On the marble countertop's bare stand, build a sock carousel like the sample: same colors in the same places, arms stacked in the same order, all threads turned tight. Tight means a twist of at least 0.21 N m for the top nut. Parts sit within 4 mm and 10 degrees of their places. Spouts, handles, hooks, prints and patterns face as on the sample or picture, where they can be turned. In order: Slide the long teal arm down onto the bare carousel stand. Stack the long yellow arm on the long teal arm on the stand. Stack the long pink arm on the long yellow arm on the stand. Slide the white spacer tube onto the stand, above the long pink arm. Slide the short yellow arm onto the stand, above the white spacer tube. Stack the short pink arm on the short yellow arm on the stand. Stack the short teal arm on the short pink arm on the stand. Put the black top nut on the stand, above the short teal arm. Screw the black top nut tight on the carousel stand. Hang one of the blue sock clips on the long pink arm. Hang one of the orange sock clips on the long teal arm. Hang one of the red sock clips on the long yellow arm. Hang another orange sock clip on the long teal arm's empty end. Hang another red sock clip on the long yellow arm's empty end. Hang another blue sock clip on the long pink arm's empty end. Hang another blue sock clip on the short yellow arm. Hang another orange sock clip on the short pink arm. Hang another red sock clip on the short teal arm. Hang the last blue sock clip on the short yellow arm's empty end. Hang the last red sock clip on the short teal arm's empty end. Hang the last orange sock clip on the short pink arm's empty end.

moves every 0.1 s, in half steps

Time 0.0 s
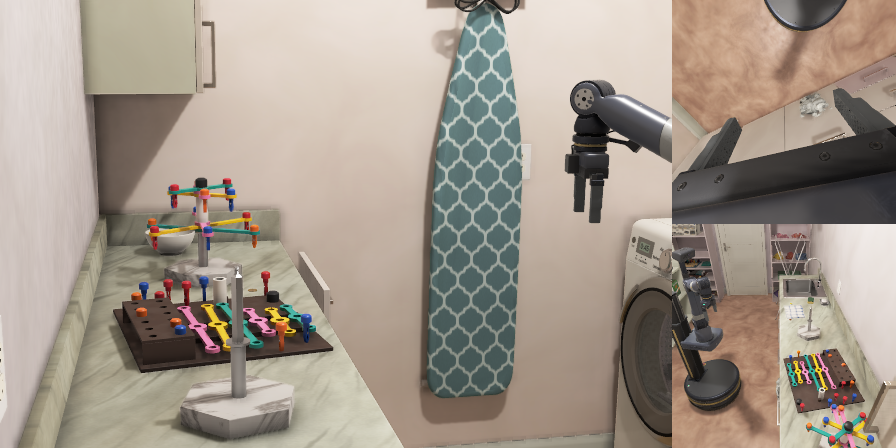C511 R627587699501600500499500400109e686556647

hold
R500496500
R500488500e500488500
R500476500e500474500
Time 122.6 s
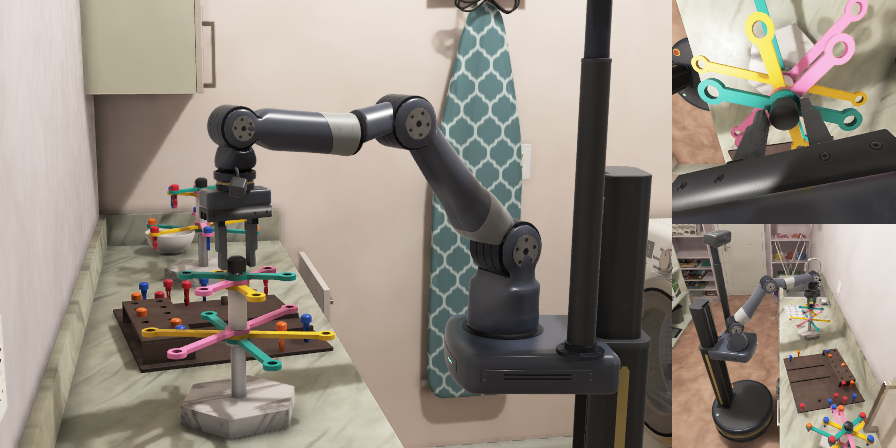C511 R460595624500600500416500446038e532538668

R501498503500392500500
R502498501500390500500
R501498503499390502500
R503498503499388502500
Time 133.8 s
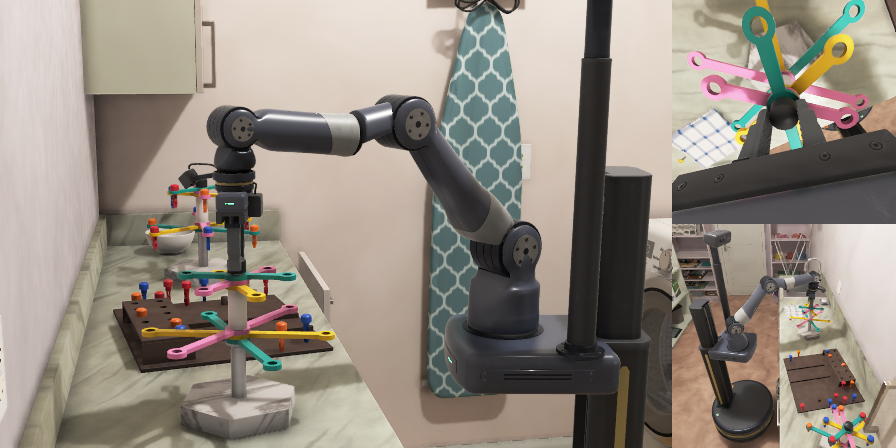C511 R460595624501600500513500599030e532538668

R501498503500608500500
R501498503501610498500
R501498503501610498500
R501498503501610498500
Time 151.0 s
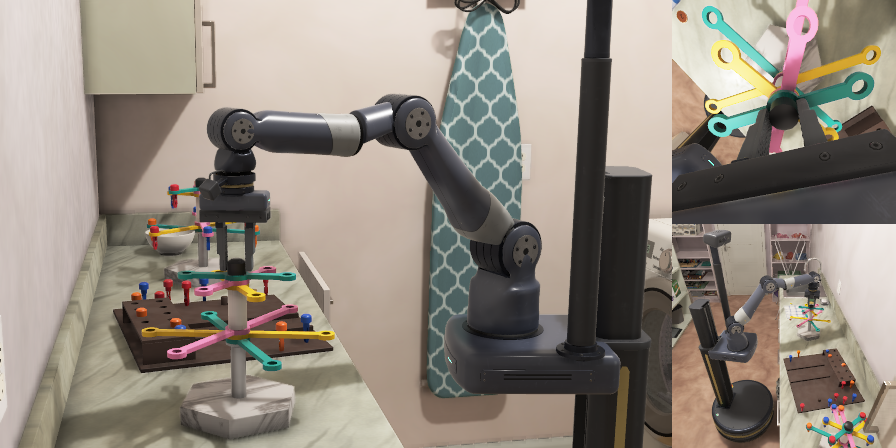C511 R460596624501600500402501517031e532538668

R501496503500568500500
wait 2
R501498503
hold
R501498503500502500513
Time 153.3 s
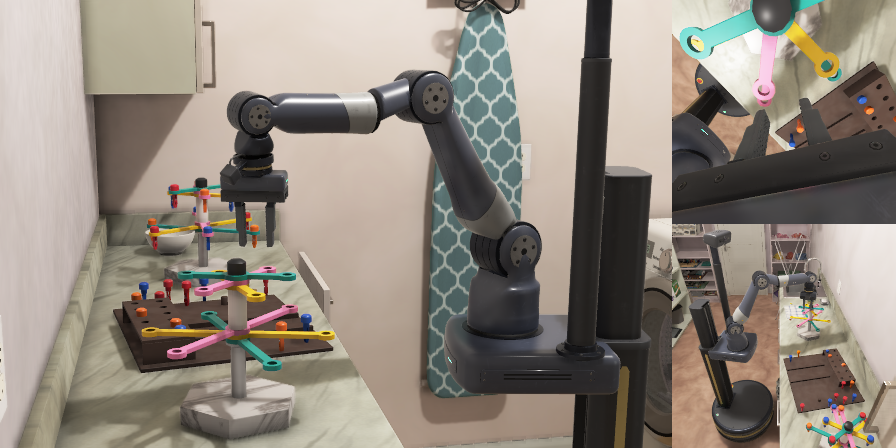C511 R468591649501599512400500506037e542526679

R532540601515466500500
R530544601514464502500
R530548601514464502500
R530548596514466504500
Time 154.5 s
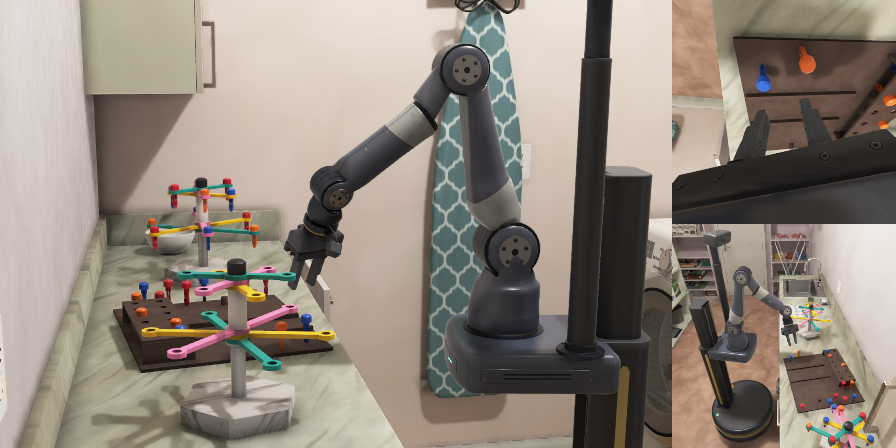C511 R484627710471590532426500432037e561515699

R511552549508476508500
R508540527504484506500
R503522512501492503500
hold
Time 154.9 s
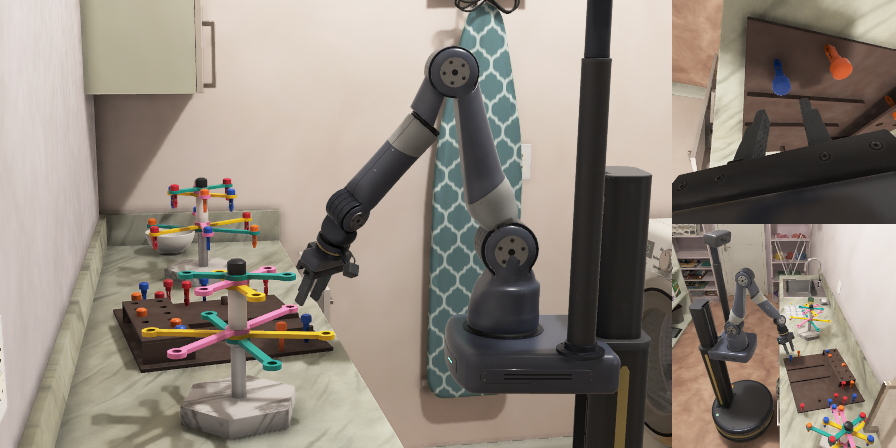C511 R486636718463588530436500423037e557517701

R500500500
hold
R502502501
R500512500
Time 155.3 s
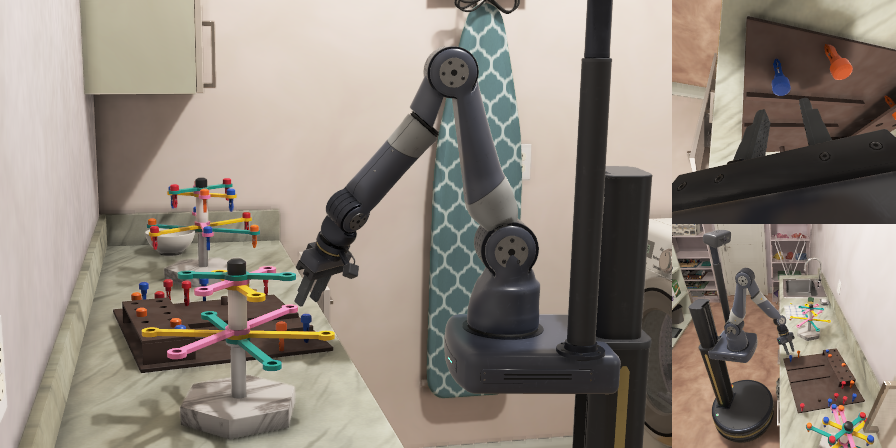C511 R485636717463588530436500423037e557517701

R498522499
R498528499
R500528500
R502524501
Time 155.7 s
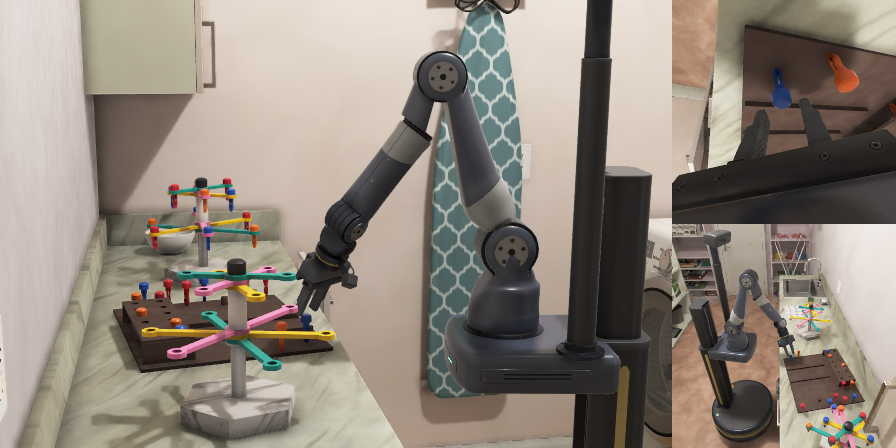C511 R485642717463588530436500423037e551519701

R502518501
R502510501
hold
hold
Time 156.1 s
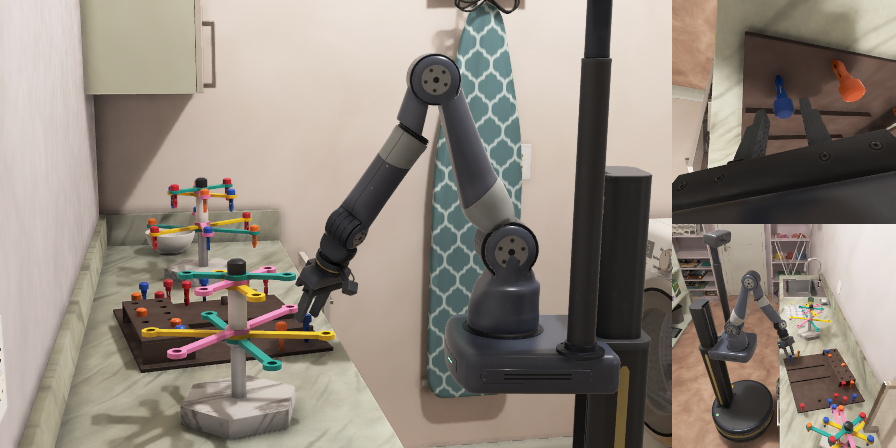C511 R485645717463588530436500423037e548520701

hold
R500500500500500500462
hold
hold
R502498501
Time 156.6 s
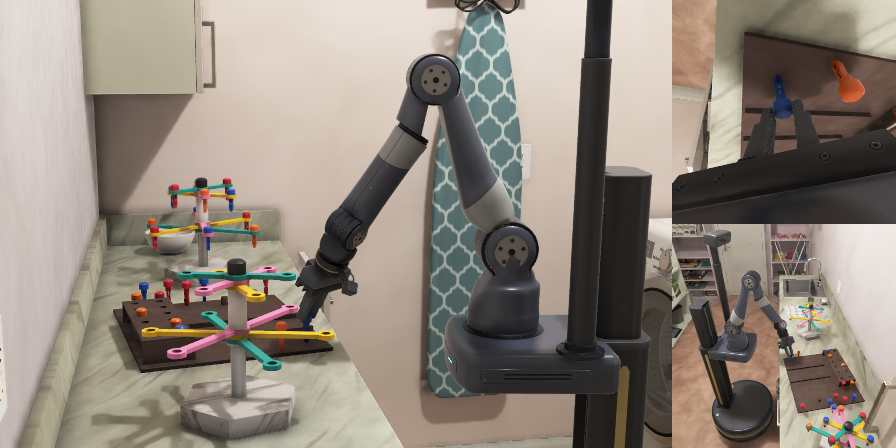C511 R485645717463588530436500423021e548520701

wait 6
R500500500
hold
hold
hold
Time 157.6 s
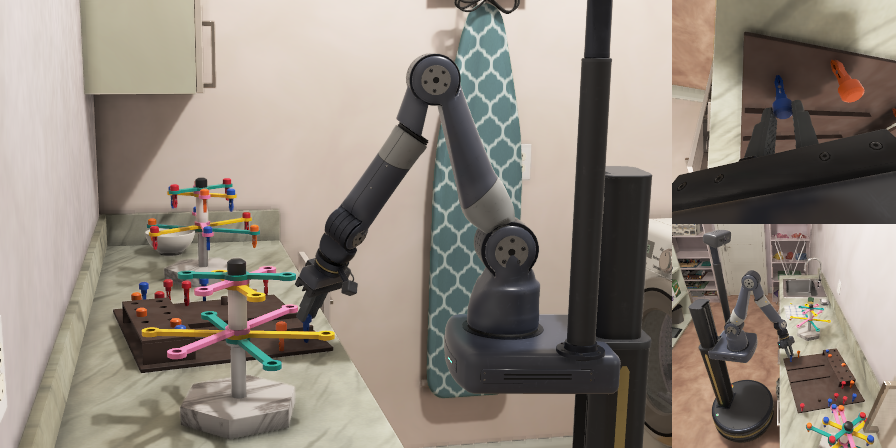C511 R485645717463588530436500423020e548520700

R500482496500498500500
R499462487500496500500
R496444463500492500500
R495436441500490500500
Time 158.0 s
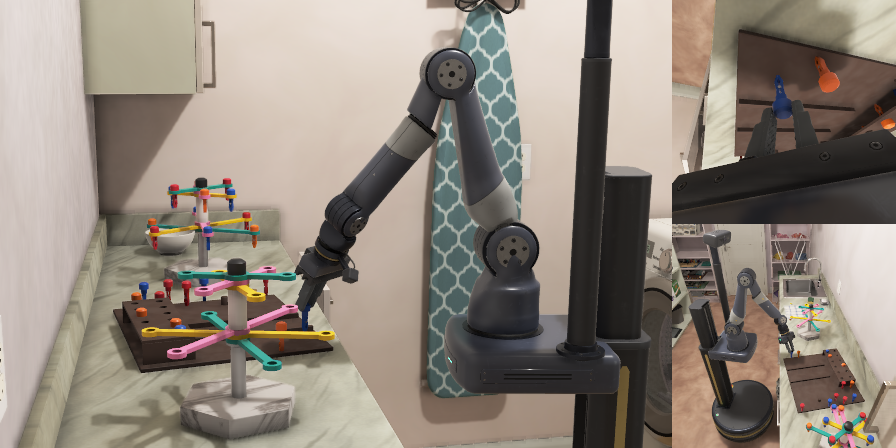C511 R484636711462588529440500420020e555517699

R495430423500488500500
R491430415500486500500
R491432411500486500500
R492436409500486500500
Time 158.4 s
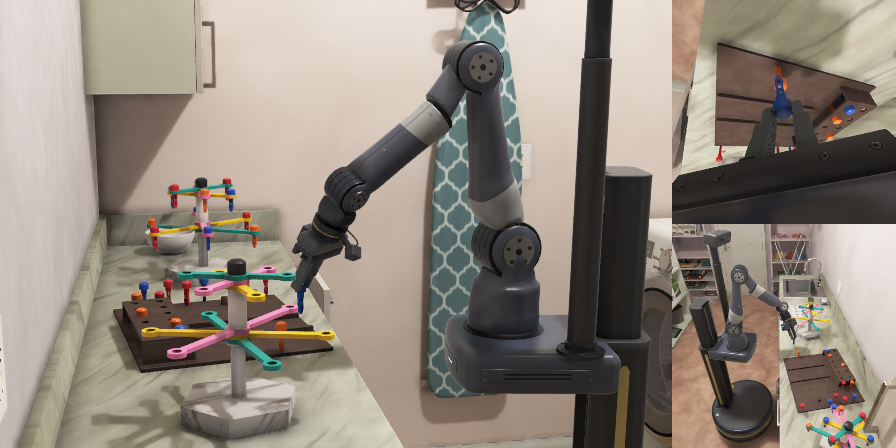C511 R483621692459588526448501415020e567514696

R492440409498486499500
R490440408498486499500
R490444408500486500500
R490448408500486500500
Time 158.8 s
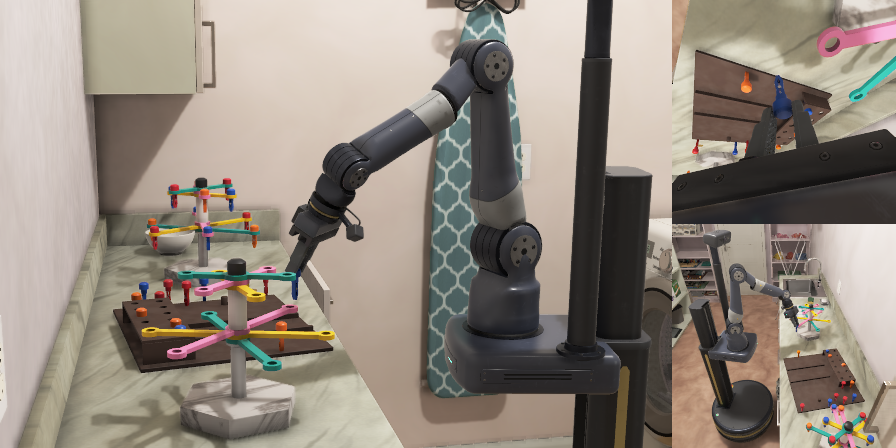C511 R481608671457588521457501410020e570513693

R492462420500488500500
R495476432497492501500
R497494448497494501500
R497506462500494500500
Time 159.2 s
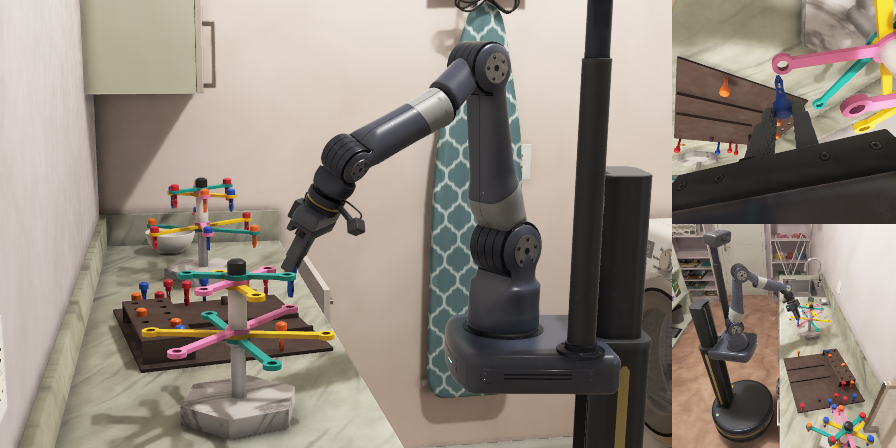C511 R480604657456588518463500407020e568514689

R497510481500496500500
hold
hold
hold
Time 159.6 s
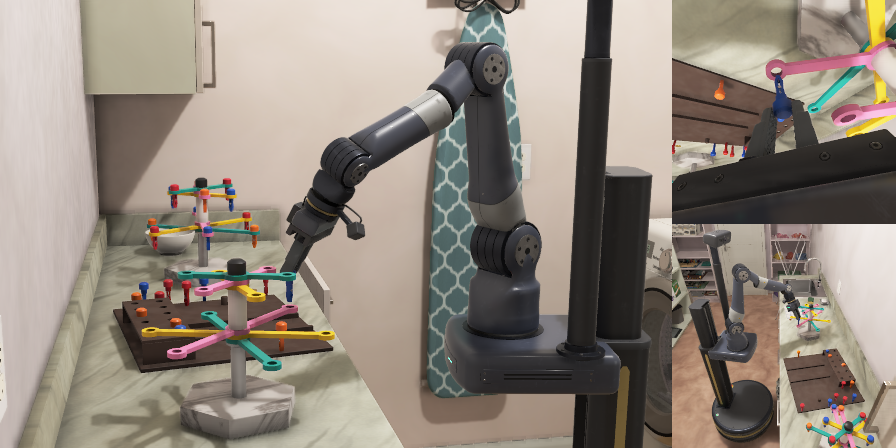C511 R480605655456588517464500407020e567515688

R501498503
hold
hold
R501498503
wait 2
R501508503
R501520503
R501528503
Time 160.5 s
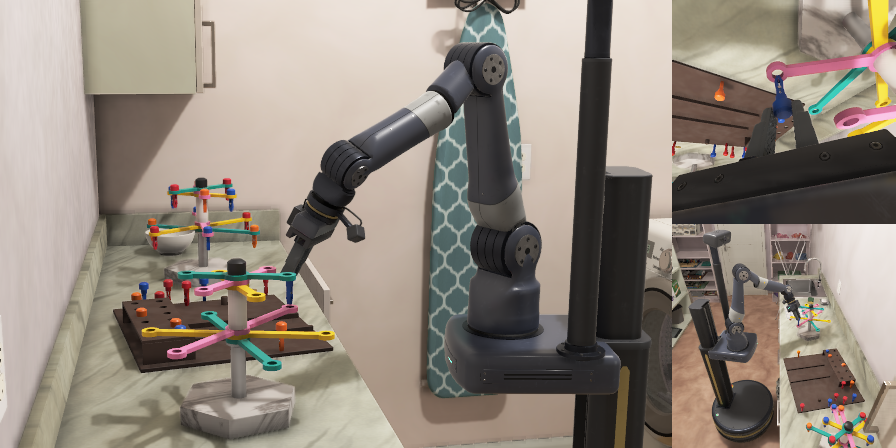C511 R480607656456588517464500407020e566515688

R501532503
R501534503
R501532503498500499500
R501520503
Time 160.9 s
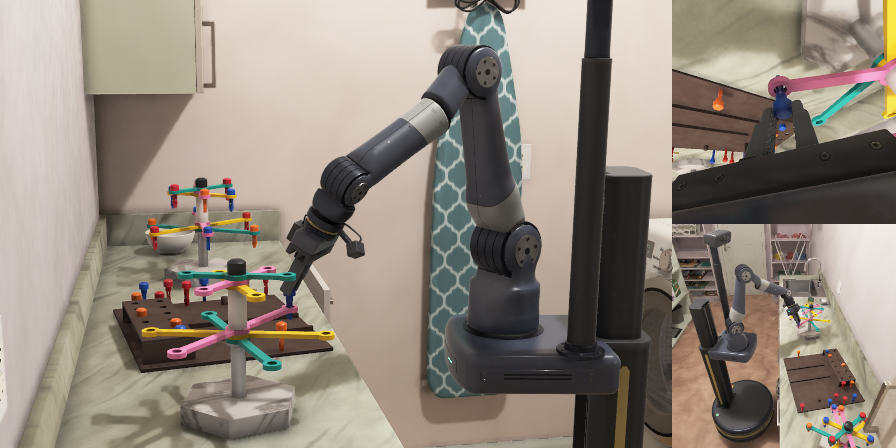C511 R480614656456588517464500407020e563516686

hold
R502498501
hold
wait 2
R502506501
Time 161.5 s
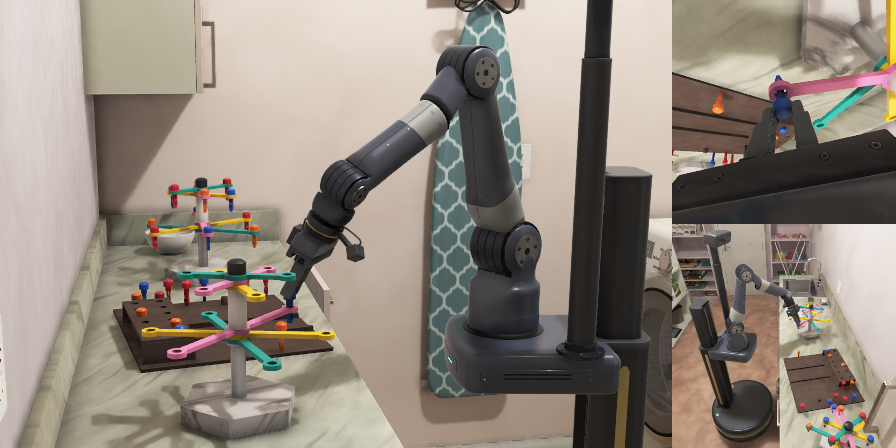C511 R480615656456588517464500407020e563516685

R503514499
R502516501
R501514503
hold
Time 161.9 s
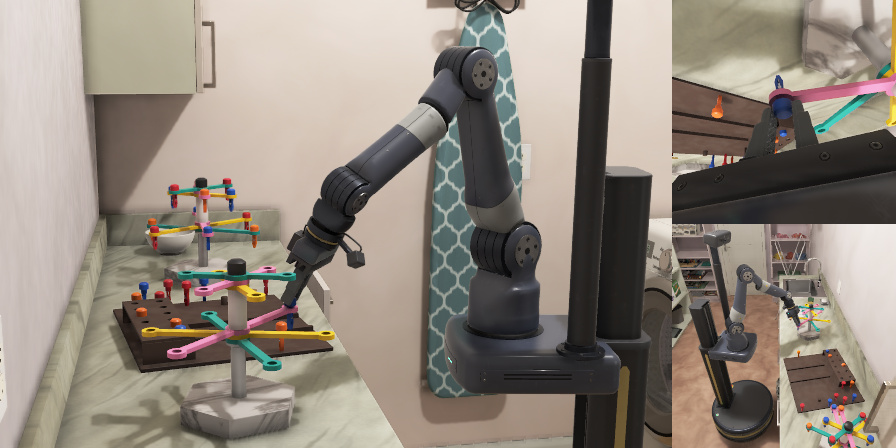C511 R480618655456588517464500407020e561517684

hold
hold
R502500501500500500517
hold
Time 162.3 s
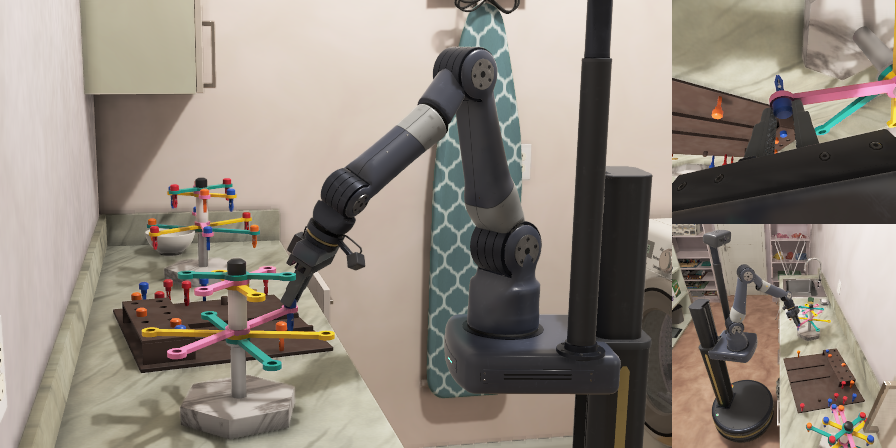C511 R480619655456588517464500407026e561517684

hold
hold
hold
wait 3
R501480503
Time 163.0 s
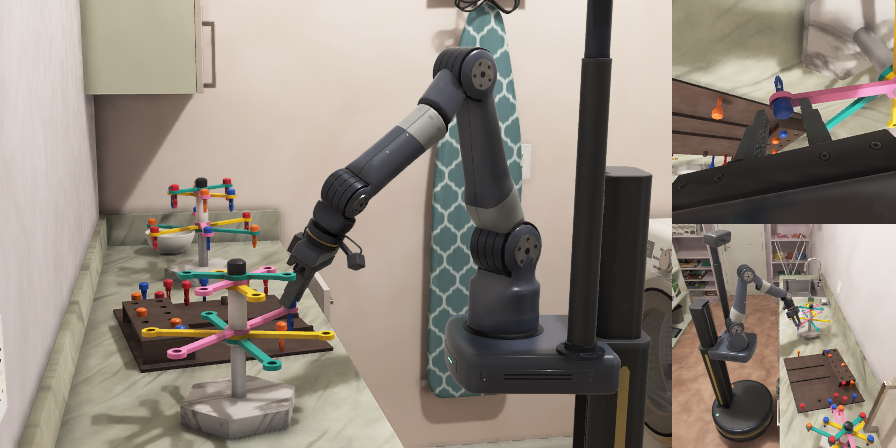C511 R480619655456588517464500407037e561517684

R498464504500498500500
R492462508500494500500
R485468515500492500500
R471474526500490500500
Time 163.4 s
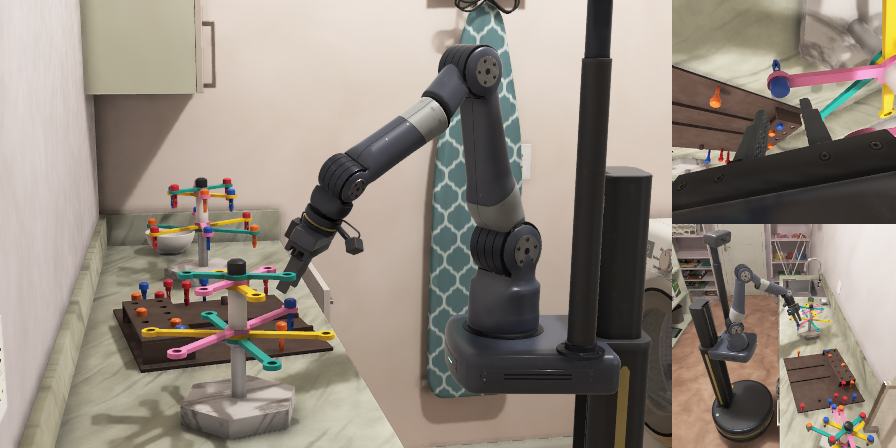C511 R478612657456588515467500405037e564516687

R455478537500488500500
R438488551499486502500
R426500564499482502500
R419510569502478501500
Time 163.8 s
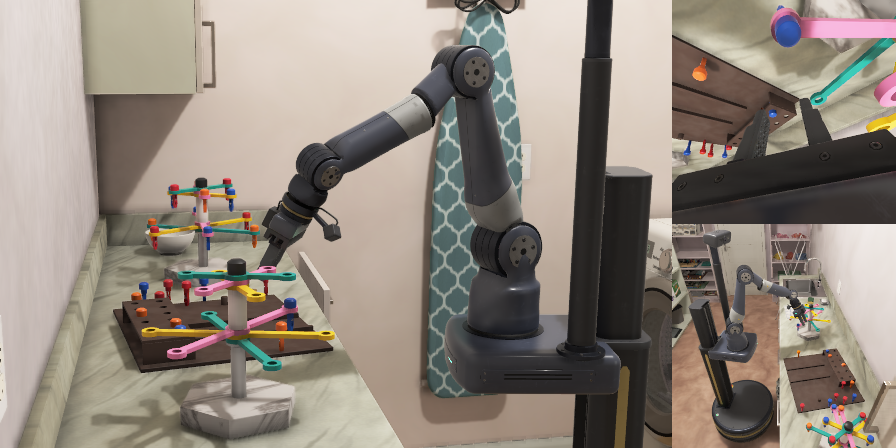C511 R465609667454588510478500402037e560516690

R417518570502478501500
R417524570499480502500
R419528569499478502500
R420534567501478503500
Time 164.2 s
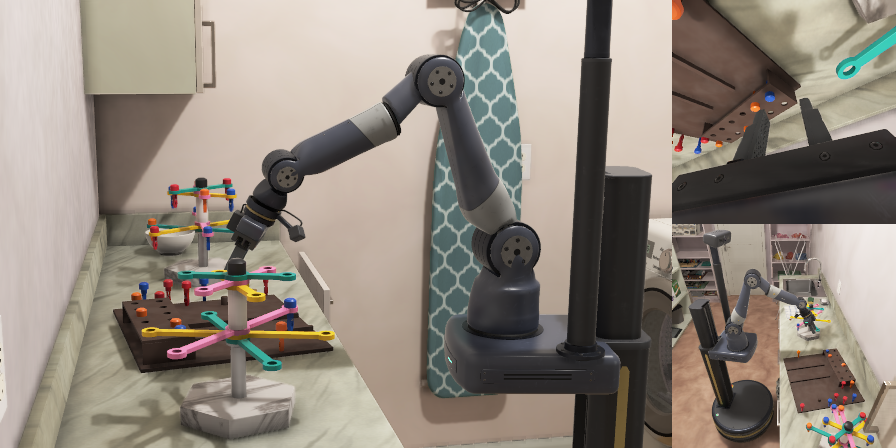C511 R447614682453588502495500400037e546521694

R420538567501478503500
R423540565502478501500
R426544564501478503500
R432550560499480502500
